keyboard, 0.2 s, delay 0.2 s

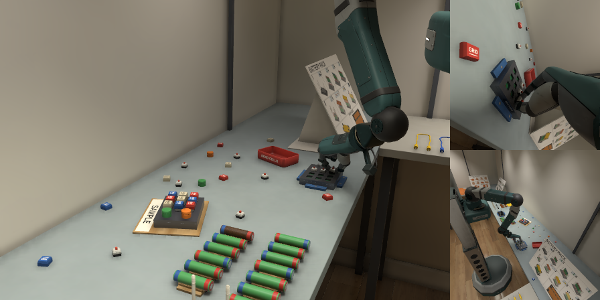R 285 390 1041, 18 81 56, -86 -14 49, 3, tips 16 34 124, 16 59 126, 7 44 70. Base. Camera 426, 0 31 95, 100 -1 0

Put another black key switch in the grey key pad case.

> z6 thumb 1 -4 0 index 0 4 0
